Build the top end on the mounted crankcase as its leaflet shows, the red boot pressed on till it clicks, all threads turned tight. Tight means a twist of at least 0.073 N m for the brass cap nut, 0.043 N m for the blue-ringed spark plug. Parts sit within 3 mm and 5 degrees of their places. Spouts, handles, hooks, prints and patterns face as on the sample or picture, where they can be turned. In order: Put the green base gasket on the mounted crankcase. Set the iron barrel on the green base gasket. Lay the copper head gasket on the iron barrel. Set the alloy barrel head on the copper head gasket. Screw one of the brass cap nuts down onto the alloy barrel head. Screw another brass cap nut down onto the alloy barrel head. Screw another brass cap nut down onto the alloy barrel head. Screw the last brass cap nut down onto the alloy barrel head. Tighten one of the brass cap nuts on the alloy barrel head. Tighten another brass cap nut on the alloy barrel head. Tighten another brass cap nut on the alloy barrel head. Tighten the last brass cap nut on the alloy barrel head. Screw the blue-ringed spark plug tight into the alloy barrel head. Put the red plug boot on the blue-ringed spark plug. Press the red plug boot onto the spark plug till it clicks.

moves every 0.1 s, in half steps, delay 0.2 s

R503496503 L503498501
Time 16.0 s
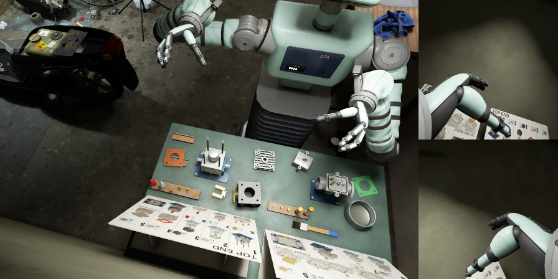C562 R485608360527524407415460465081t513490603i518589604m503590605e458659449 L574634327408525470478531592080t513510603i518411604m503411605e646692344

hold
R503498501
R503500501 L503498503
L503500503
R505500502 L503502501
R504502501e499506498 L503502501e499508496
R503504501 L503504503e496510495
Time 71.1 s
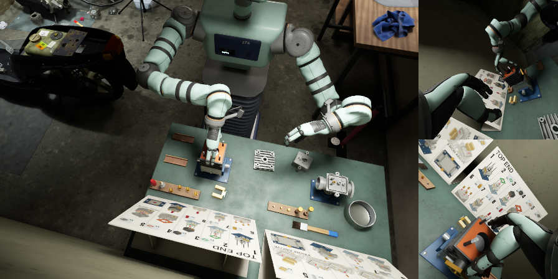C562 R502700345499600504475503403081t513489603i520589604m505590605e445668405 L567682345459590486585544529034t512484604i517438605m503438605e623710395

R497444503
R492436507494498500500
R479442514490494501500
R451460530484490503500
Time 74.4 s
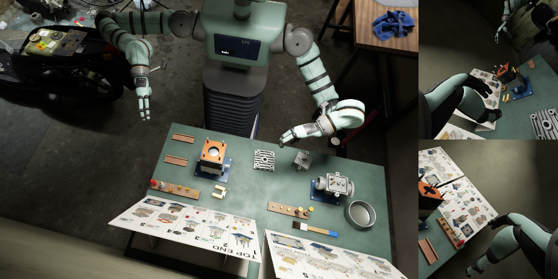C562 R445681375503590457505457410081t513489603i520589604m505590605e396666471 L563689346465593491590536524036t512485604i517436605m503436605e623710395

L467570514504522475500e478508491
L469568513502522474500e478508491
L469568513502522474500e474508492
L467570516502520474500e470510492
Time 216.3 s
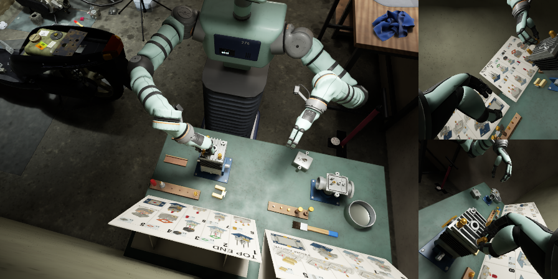C562 R494690340500600500598500481010t513528604i520550606m506550605e439663407 L566681345478590463546543578037t512486605i517436605m504436606e641697402

R496496506501602502500m500497500e434472536
R498496505497610499500t501506499i499496500m500499499
R499498504497610499500t501510497i499493499m499497497
R501496504500608500500t501513496i499492498m499494497
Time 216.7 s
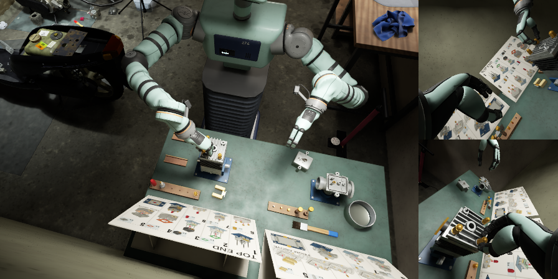C562 R493690340499600501579501439009t513527604i520550605m506547606e434660410 L566681345478590463546543578037t512486605i517436605m504436606e641697402

R501496502500608500500m499494497
R501496502498610501500
R501496502498610501500t503512496i498494498
R501496502498610501500
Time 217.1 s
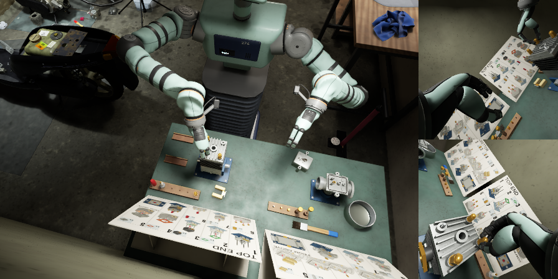C562 R494690340500600501510501400005t511530604i521548605m505547605e434646413 L566681345478590463546543578037t512486605i517436605m504436606e641697402

R499496503499610503500
R498496501499612503500t503509497i499495498m500496498
R498496501499612503500t501503499i500498499m500499499
R498496501499602503500t500499500i500501500m500501500
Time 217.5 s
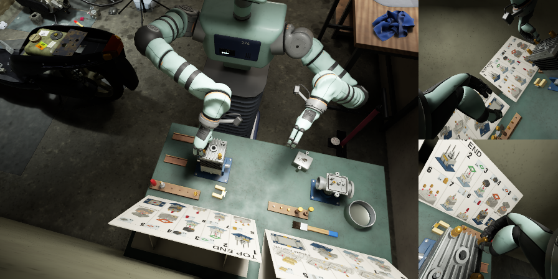C562 R494690340501600501433501426005t511530604i520548605m505546605e452635410 L567681345478590463546543578037t512486605i517436605m504436606e641697402

R499494503499564503500t500499500i500502500m500502500
R499494503t500499500i500503500m500502500
Rt501498500i500503500m500502500
Rt501495500i500506500m500506500
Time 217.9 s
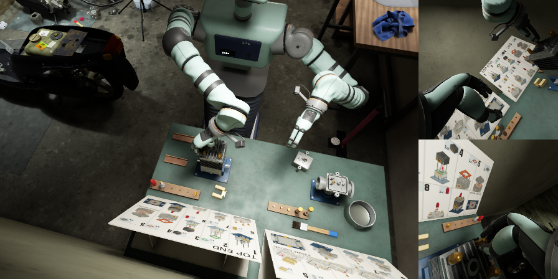C562 R494690340500600501403501476009t511528604i520549605m505549605e474635407 L567682345478590463546543578037t512486605i517436605m504436606e641697402

Rt502494500m500507500
Rt501496500i500504500
Rt501499500
R497496503
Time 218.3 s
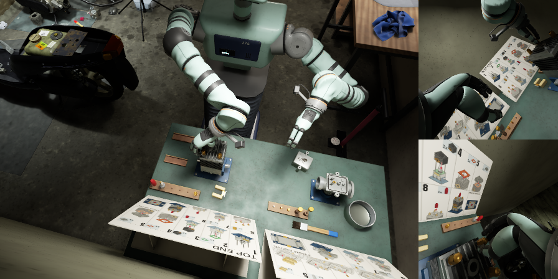C562 R494690340500600500403500476020t512523604i520555605m505555605e475635407 L567681345478590463546543578037t512486605i517436605m504436606e641697402

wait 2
Rm501500500
hold
R497498503500476500500
R497498503500432500500
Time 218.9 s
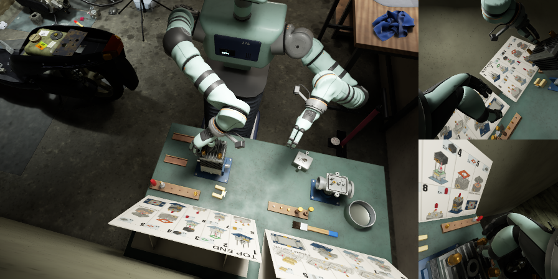C562 R494690340500600500403500476021t512522604i520556605m505556605e474634407 L567681345478590463546543578037t512486605i517436605m504436606e641697402

R498496505500402500500
R498496505499392498500
R499498503499390498500
R499498503500392500500
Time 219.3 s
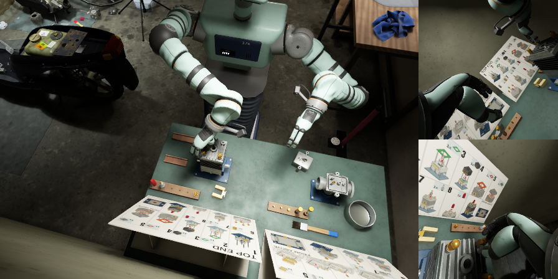C562 R494690340499600500422500437021t512522604i520556605m506556605e461633409 L567681345477590463546543578037t512486605i517436605m504436606e641697402

R499498503500392500500
R499498503501390497500e429560514
R497498503501392497500t500501500
R496496501499392498500t501506499i499498500m499498500
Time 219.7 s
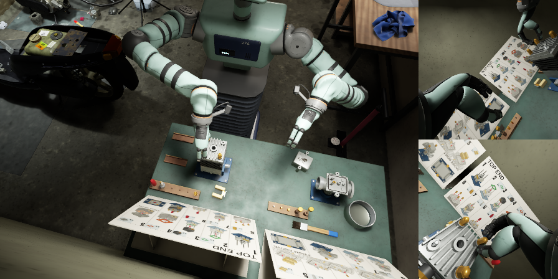C562 R494690340499600500484500401021t512522604i520556605m506556605e438643412 L566681345478590463546543578037t512486605i517436605m504436606e641697402

R498498501499392498500t500505500i500496500m500496500
R500500500501390497500i500496500
R498500501502390499500t500503500i500496500m500496500
R501498502500390500500t500503500i500496500m500496500
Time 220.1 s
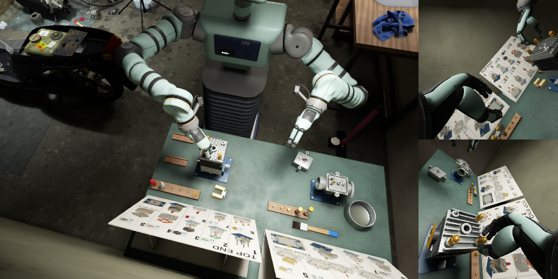C562 R493690340499600500569500428016t513526604i520554605m505554605e431656413 L566681345478590463546543578037t512486605i517436605m504436606e641697402

R501498504497440499500t500503500i500501500m500496500e556522472
R500498506498528501500t500503500i500500499m500496500
R498496505501588502500t500499500i500501500m500496500
R496498506500608500500m500496500
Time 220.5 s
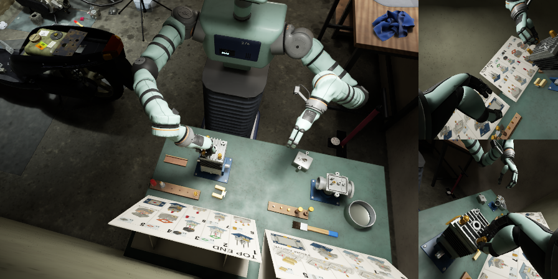C562 R494690340500600500599500488010t513528604i520551605m506550605e443663405 L567682345478590463546543578037t512486605i517436605m504436606e641697402

R499496504497610499500t500502499m500500499
R501498504497610499500t501508498i499498499m499497498
R501498504499608498500t501512496i499495498m499495497
R501496502500608500500t502512496
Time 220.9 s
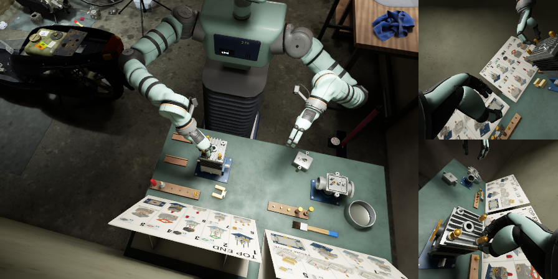C562 R493690340499600500573501431010t513528604i520552605m506548606e431658412 L566681345478590463546543578037t512486605i517436605m504436606e641697402

R500496500500610500500m500495498
R500496500498610501500
R500496500499610503500
R500496500499610503500
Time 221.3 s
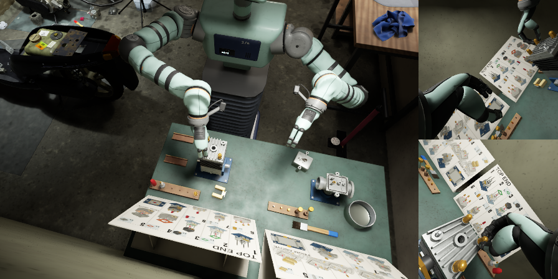C562 R493690340501600501489501401006t512531604i520550604m505547605e438644412 L566681345478590463546543578037t512486605i517436605m504436606e641697402

R497496499499610503500t501506498i500499499m500498499e626468484
R497494499501610502500t500501500i500501500m499500500
R498494501499562503500t500499500m500501500
R496494501499472503500i500502501m500502500
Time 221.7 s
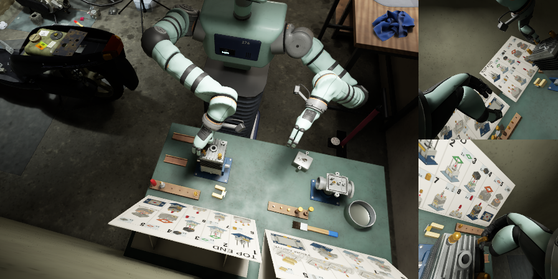C562 R494691340501600501419501441006t512530604i519550604m505547604e461635408 L567681345478590463546543578037t512486605i517436605m504436606e641697402

R494496502500412500500t501498500i500503501m500502500
R495496504500394500500t501498500i500503500m500503500
R497496503498390501500t500497500i500503500m500504500
R499494503497390499500i500500499
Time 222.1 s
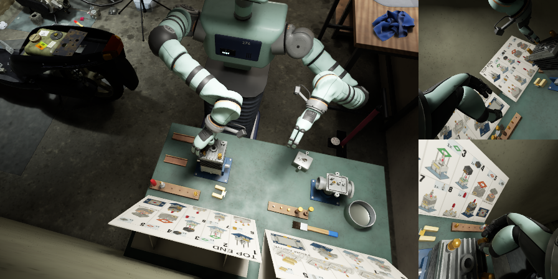C562 R494690340500600501422501437010t512528604i520552605m505549605e460634408 L567681345478590463546543578037t512486605i517436605m504436606e640697402

R499494503499390498500m500503500
R498496501500390500500t500498500i500501500m500503500
R496498501500390500500t501500500i500500501m500501500
R496498501499390498500
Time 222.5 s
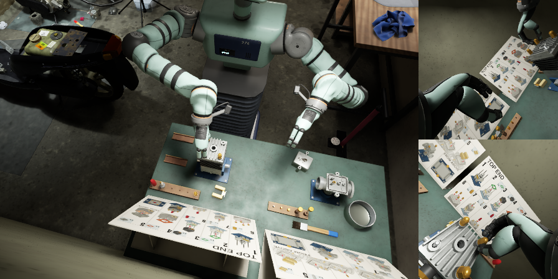C562 R494690340500600501494501400016t512525604i520553604m505553605e438644412 L567681345478590463546543578037t512486605i517436605m504436606e641697402

R496496501499390498500t500505501i500498501m500496501
R498496501499390498500t500504500i500496500
R499498503499392498500t500505500i500496500m500495500
R501498502499392498500t500506500i500495500m500494500
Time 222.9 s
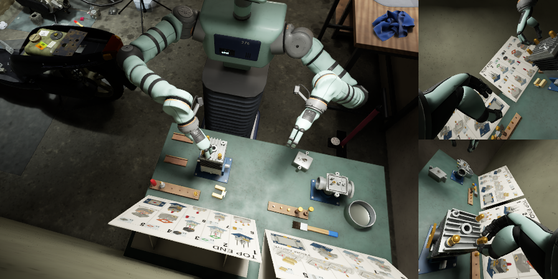C562 R493690340499600500570501428016t513525604i520553605m505553605e432658412 L566681345478590463546543578037t512486605i517436605m504436606e641697402

R501498504t500505500i501500500m500494500
R499498504498528501500t500500499m500495500
R498498505499590503500t500504498i500498499m500499499
R496498506500608500500t501509497i499495499m500498498e440464536
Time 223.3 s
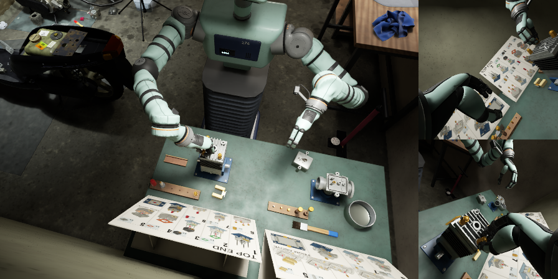C562 R494690340501600500599499488007t513529605i520550606m505547606e443663405 L567682345478590463546543578037t512486605i517436605m504436606e641697402

R499496504499610498500t502513497i499493499m500495497
R501496504497608499500t503513496i498492498m500493496
R501496504498608501500
R501496504500610500500
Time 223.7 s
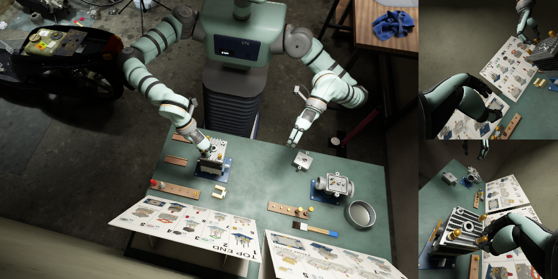C562 R493690340499600500565501424005t512531604i520550606m505547605e431656412 L566681345478590463546543578037t512486605i517436605m504436606e641697402

R501496502500610500500
R503496501498610501500
R501496502498612501500
R500496500499610503500
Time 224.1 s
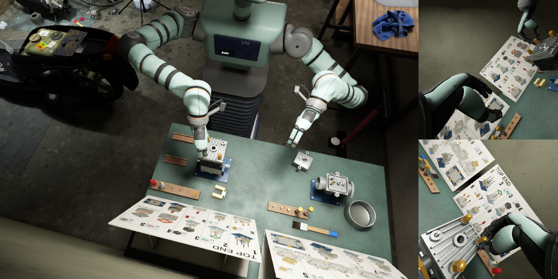C562 R493690340500600501489501401004t511531604i520549606m506546605e439642412 L566681345478590463546543578037t512486605i517436605m504436606e641697402

R500496500499610503500t502507498i500497499m499497499
R498496501499610503500t500501500i500501500m500501500
R498496501499586503500t500499500
R498496501499542503500t501499500i500502500m501502500
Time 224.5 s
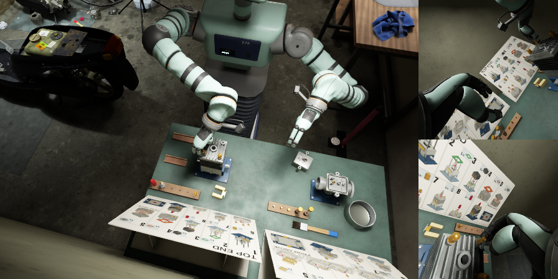C562 R494690340500600501419501441005t511530605i520548605m506546605e462634408 L567681345478590463546543578037t512486605i517436605m504436606e641697402

Rt502498500i500503500m500502500
Rt502498500i500504500m500503500
Rt502493500i500506500m500508500
Rt503493499m500507500
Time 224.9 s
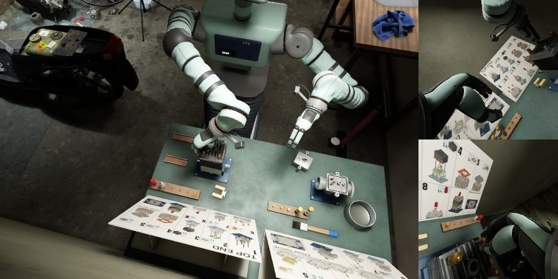C562 R494690340500600501403500477009t510528605i520550605m506548605e474635407 L567681345478590463546543578037t512486605i517436605m504436606e641697402

Rt502495499
R499496503t501499500
R497496503500476500500t500501500
R497496503499432498500
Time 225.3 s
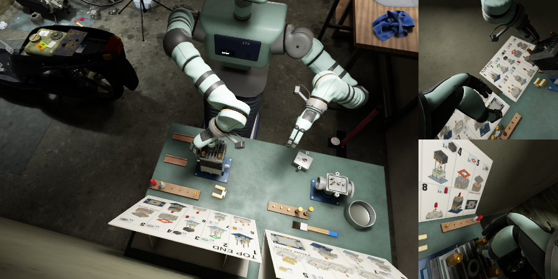C562 R494690340500600501403500477021t512522604i520556605m506555605e474635407 L567681345478590463546543578037t512486605i517436605m504436606e641697402

R498496505499400498500t500501500
R498496505499390498500
R499498503499390498500
R498498501500392500500
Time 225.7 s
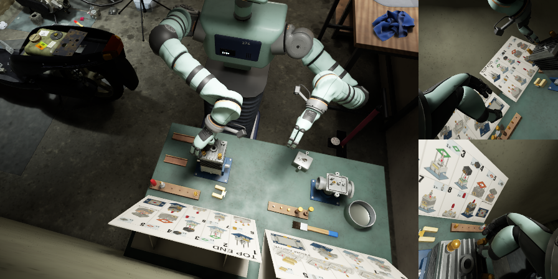C562 R494690340499600501422500437022t513522604i520556605m506556605e460633409 L567681345477590463546543578037t512486605i517436605m504436606e641697402

R499498503500392500500
R499498503499390498500
R496496501499390498500t500501500i500499500m499499500
R496498501501392497500t500505499i500497499m499497499
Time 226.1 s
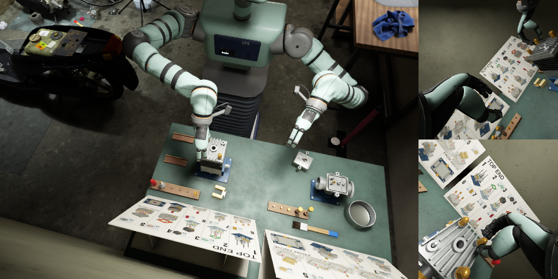C562 R494690340499600500494500400022t513522604i520556605m506556605e438643412 L566681345478590463546543578037t512486605i517436605m504436606e641697402

R496498501501390497500t500504500i500495500m500495500
R498498501499390498500t500504500i500495500
R501500502499390498500m500496501
R501498502500390500500t500503500i500495500m500495500
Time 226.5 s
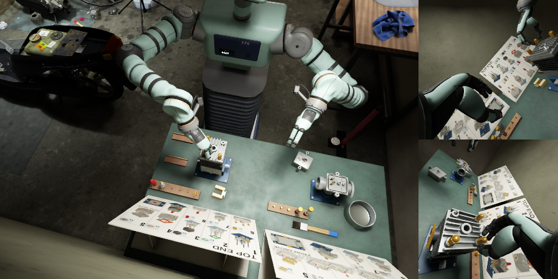C562 R493690340499600500561501421017t513525604i520554605m505554605e431657412 L566681345478590463546543578037t512486605i517436605m504436606e641697402

R501498504500440500500t500503500i500499500m500495500
R499498504500530500500t500504501m500495500e480512509
R496496506499590503500t500499500m500495500
R496496506498606501500t500502500i500498500m500499500
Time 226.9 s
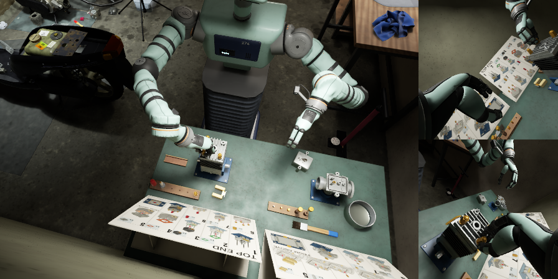C562 R494690339500600500599500489009t513528604i520550606m505548605e443663405 L567682345478590463546543578037t512486605i517436605m504436606e641697402

R499498504497608499500t501506498i499495499m500498498
R501498502499610498500t501510497i499493498m499495497
R501498502500610500500t501512496i499493498m499494497
R501496502500610500500i499495498
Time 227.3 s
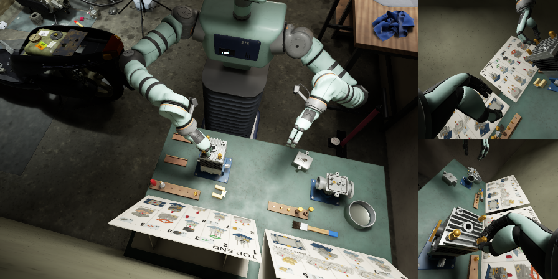C562 R493690340499600500566501424007t513529605i520550606m506547606e431659412 L566681345478590463546543578037t512486605i517436605m504436606e641697402

R501496502498610501500t502513496i499494498m500494498
R501496502498610501500
R501496502499610503500
R500496500499610503500
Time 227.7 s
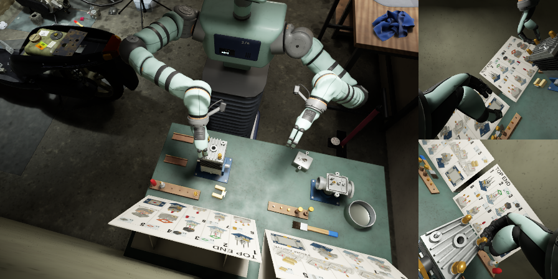C562 R493690340500600501489501401005t511530604i520548605m505545605e438645411 L566681345478590463546543578037t512486605i517436605m504436606e641697402

R500496500499610503500t502507498i499498499m500497498e626464486
R498496501501610502500t501500500i500501500m499500500
R498496501499560503500t500499500m500501500
R498496501499472503500t501499500i500502500m500502500
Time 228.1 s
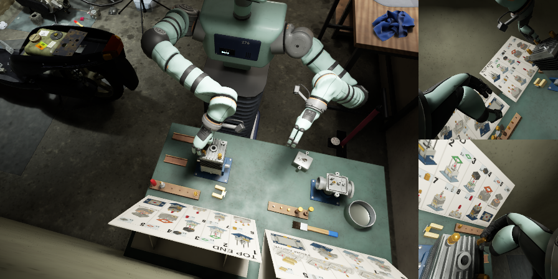C562 R493690340501600501426501433004t511529605i520547605m506545606e461635408 L566681345478590463546543578037t512486605i517436605m504436606e641697402

R496496501500412500500t501498500i500503500m500502500
R497496503499394498500t501498500i500503500m500503500
R499496503499390498500t501493499i500507500m500510499
R499496503500390500500t501495499i500505500
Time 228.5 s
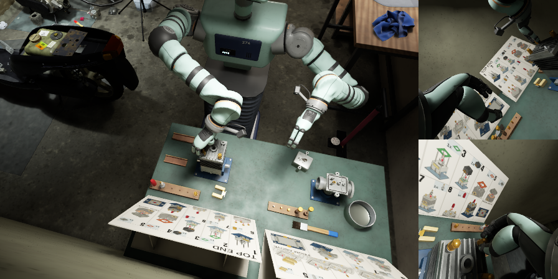C562 R494690340500600501422500437009t511527605i520549605m505548606e460635408 L567681345478590463546543578037t512486605i517436605m504436606e640697402

R499496503498390501500t501497500i500504500m500506500
R497496503497390499500
R496496501499390498500t501503500i500499500m500499500
R496496501499390498500t501508499i499497500m500497499
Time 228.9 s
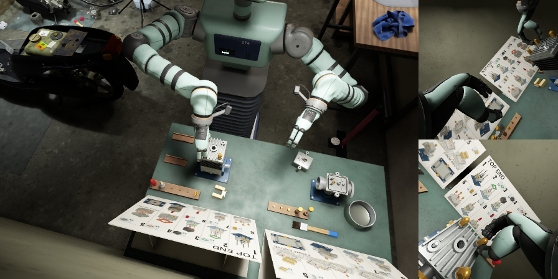C562 R494690340499600500494500400022t512522604i520555605m505557605e438645412 L567681345478590463546543578037t512486605i517436605m504436606e641697402

R496498501499392498500t501506500i500496500m500495500
R498498501500392500500i500496500
R500498500500390500500t500502500i500496500m500496500
R501498502500390500500t500503500i500496500m500495500
